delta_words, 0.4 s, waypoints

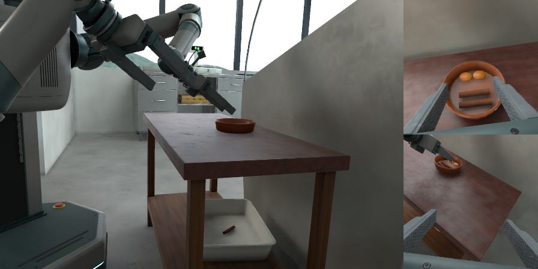R -75 3 681, 60 57 56, 73 -9 -68, 128. L 92 94 1079, 76 61 23, 29 1 -96, 84. Camera 625, 1 17 98, 100 -3 0

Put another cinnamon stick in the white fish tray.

R right 0 tipaway 0 L right 12 down 12 away 2 tipleft 1
